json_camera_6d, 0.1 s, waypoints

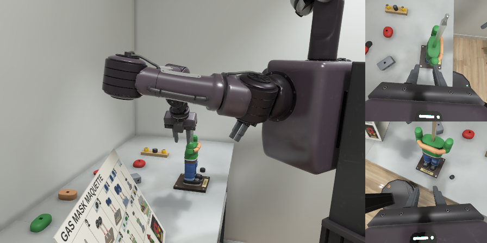R 214 63 1236, -51 86 4, -30 -23 93, 35. L 0 67 1139, 7 73 68, 98 8 -19, 35. Base. Camera 536, 3 -97 -22
{"right": {"position": [0.214, 0.063, 1.236], "rotation": [-0.808, -0.454, -0.376, -0.304, -0.225, 0.926], "gripper": 0.035}, "left": {"position": [0.000, 0.067, 1.139], "rotation": [0.189, -0.675, 0.713, 0.979, 0.077, -0.187], "gripper": 0.035}, "base": [0.000, 0.000, 0.000]}

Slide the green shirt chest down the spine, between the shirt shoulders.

{"right": {"position": [0.213, 0.063, 1.237], "rotation": [-0.813, -0.454, -0.364, -0.290, -0.226, 0.930], "gripper": 0.035}, "left": {"position": [-0.033, 0.071, 1.130], "rotation": [0.189, -0.668, 0.720, 0.979, 0.074, -0.189], "gripper": 0.064}, "base": [0.000, 0.000, 0.000]}
